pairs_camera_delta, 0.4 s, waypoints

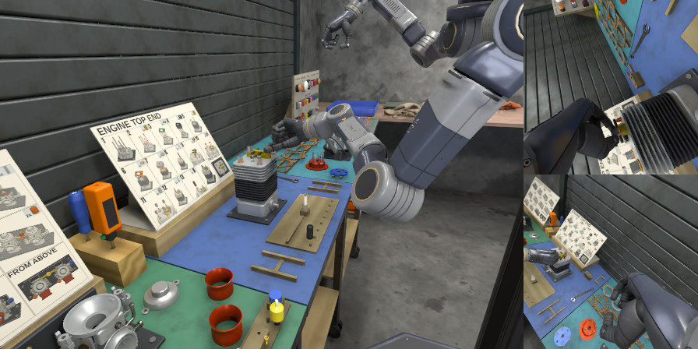R 271 -452 1077, 2 98 20, -100 1 8, 12, tips 17 28 106, 18 66 108, 7 44 74, -10 41 66, -21 39 59. L 22 -79 896, -89 44 10, 8 37 -93, 0, tips 15 -37 124, 16 -58 125, 7 -44 67, -10 -40 59, -21 -40 54. Base. Camera 457, -4 -93 -37

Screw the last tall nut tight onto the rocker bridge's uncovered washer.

R: position x=+0 y=+0 z=+0 grip=+1 thumb thumb_x=+1 thumb_y=-1 thumb_z=+0 index index_x=-1 index_y=+1 index_z=+0 middle middle_x=+0 middle_y=+0 middle_z=+0 ring ring_x=+0 ring_y=+0 ring_z=+0 little little_x=+0 little_y=+0 little_z=+0 | L: position x=+0 y=+1 z=-1 rotation rx=+0.6 ry=+14.8 rz=+5.9 thumb thumb_x=+6 thumb_y=-38 thumb_z=-22 index index_x=+9 index_y=+39 index_z=-26 middle middle_x=+0 middle_y=+0 middle_z=-4 ring ring_x=+0 ring_y=-2 ring_z=-3 little little_x=+0 little_y=-2 little_z=-3 | base forward=+0 left=+0 turn_left=+0.0
